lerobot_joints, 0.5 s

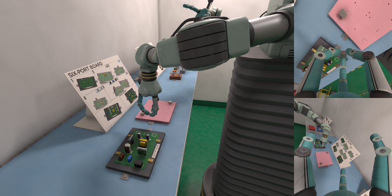R joints 39 34 7 130 120 -87 115, 445 -147 440, 43 90 -7, 90 -43 -6, 142, tips 0 -82 147, 71 41 147, -71 41 147. L joints 82 52 -96 96 -125 94 -79, 503 310 79, 0 0 -100, -13 -99 0, 15, tips 0 17 146, 13 -7 146, -13 -8 146. Torso joints 410. Base. Camera 242 839 420, 42 -80 -42, -90 -44 -6
{"right_j1.pos": 39.3, "right_j2.pos": 34.2, "right_j3.pos": 7.0, "right_j4.pos": 130.3, "right_j5.pos": 119.6, "right_j6.pos": -87.3, "right_j7.pos": 114.7, "right_grip.pos": 100, "right_thumb_x.pos": 0.0, "right_thumb_y.pos": -81.9, "right_thumb_z.pos": 146.7, "right_index_x.pos": 70.7, "right_index_y.pos": 40.8, "right_index_z.pos": 146.7, "right_middle_x.pos": -70.7, "right_middle_y.pos": 40.8, "right_middle_z.pos": 146.7, "left_j1.pos": 82.1, "left_j2.pos": 51.6, "left_j3.pos": -96.0, "left_j4.pos": 96.5, "left_j5.pos": -124.6, "left_j6.pos": 93.5, "left_j7.pos": -79.3, "left_grip.pos": 11, "left_thumb_x.pos": 0.0, "left_thumb_y.pos": 16.8, "left_thumb_z.pos": 146.1, "left_index_x.pos": 13.0, "left_index_y.pos": -7.4, "left_index_z.pos": 145.9, "left_middle_x.pos": -13.3, "left_middle_y.pos": -7.8, "left_middle_z.pos": 145.8, "t1.pos": 409.8, "forward.pos": 0.0, "left.pos": 0.0, "turn_left.pos": 0.0}

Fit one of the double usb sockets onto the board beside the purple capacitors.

{"right_j1.pos": 39.3, "right_j2.pos": 34.2, "right_j3.pos": 7.0, "right_j4.pos": 130.3, "right_j5.pos": 119.6, "right_j6.pos": -87.3, "right_j7.pos": 114.7, "right_grip.pos": 100, "right_thumb_x.pos": 0.0, "right_thumb_y.pos": -81.8, "right_thumb_z.pos": 146.7, "right_index_x.pos": 70.7, "right_index_y.pos": 40.8, "right_index_z.pos": 146.8, "right_middle_x.pos": -70.7, "right_middle_y.pos": 40.8, "right_middle_z.pos": 146.8, "left_j1.pos": 80.4, "left_j2.pos": 53.2, "left_j3.pos": -92.9, "left_j4.pos": 86.3, "left_j5.pos": -123.8, "left_j6.pos": 94.3, "left_j7.pos": -66.3, "left_grip.pos": 1, "left_thumb_x.pos": 0.0, "left_thumb_y.pos": 11.9, "left_thumb_z.pos": 144.3, "left_index_x.pos": 6.9, "left_index_y.pos": -3.7, "left_index_z.pos": 143.3, "left_middle_x.pos": -8.0, "left_middle_y.pos": -3.9, "left_middle_z.pos": 143.2, "t1.pos": 409.8, "forward.pos": 0.0, "left.pos": -0.1, "turn_left.pos": 0.0}
